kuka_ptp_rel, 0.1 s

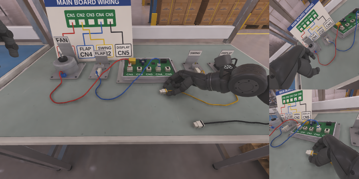R joints 110 65 -86 115 93 -37 57, 565 -135 16, -9 71 -70, 99 13 0, 15, tips 15 26 125, 15 68 126, 6 44 75, -10 40 66, -21 39 60. L joints 142 61 -68 112 94 -107 51, 468 274 214, 0 0 -100, -100 0 0, 19, tips 15 -23 124, 15 -71 125, 6 -43 74, -10 -41 66, -22 -39 60. Torso joints 74. Base. Head 0 25. Camera 269 0 323, 69 0 -72, 0 -100 0

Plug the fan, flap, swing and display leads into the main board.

R: PTP_REL {A1 -0.05, A2 -0.03, A3 -0.02, A4 -0.01, A5 -0.07, A6 0.04, A7 0.03}
L: GRIP(18.8)
